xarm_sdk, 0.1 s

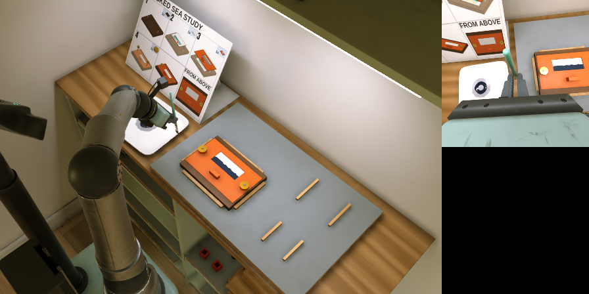R 421 273 148, 60 -1 -80, -1 -100 0, 8. Base. Camera -104 -497 1203, 42 44 -79, 73 -69 0
arm.set_servo_cartesian([421.4, 273.2, 148.5, 179.8, -37.2, -0.3])
arm.set_gripper_position(60)
base.move(0.0, 0.0, 0.0)

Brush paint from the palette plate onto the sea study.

arm.set_servo_cartesian([414.7, 337.8, 144.3, 180.0, -37.3, -0.3])
arm.set_gripper_position(3)
base.move(0.0, -0.1, 0.0)
